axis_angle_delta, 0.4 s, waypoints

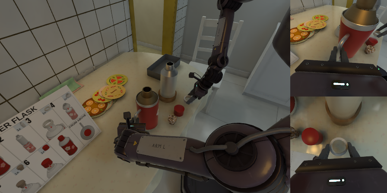R 307 -259 46, 42 -6 -91, -14 -99 0, 57. L 569 16 127, 13 -87 -48, -99 -14 0, 11. Base. Camera 415 413 689, 17 -70 -70, -98 -20 -4

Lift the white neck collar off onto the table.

right position: -0.1 -0.1 -2.7; rotation: 0.89 -0.06 0.45 0.1; gripper: 4.8
left position: 0.0 0.0 0.0; rotation: -0.89 -0.45 0.04 0.3; gripper: 0.0
base: 0.0 0.0 0.0
